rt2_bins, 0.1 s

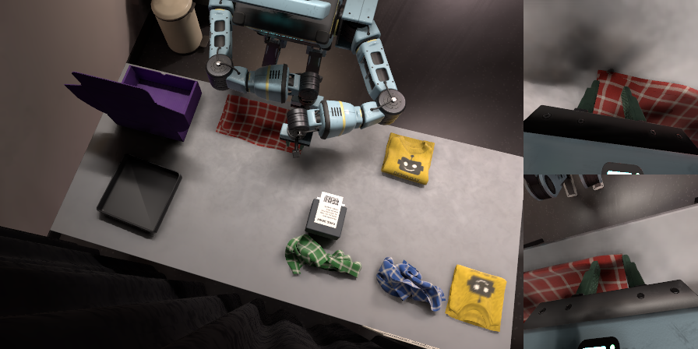R 375 152 831, 0 1 -100, -1 100 1, 41. L 512 148 831, -1 0 -100, 1 -100 0, 41. Base. Camera 1040 232 2142, -28 -12 -95, -29 96 -4

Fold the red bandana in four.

0 129 127 126 128 128 128 160 130 127 126 128 126 126 161 128 128 128
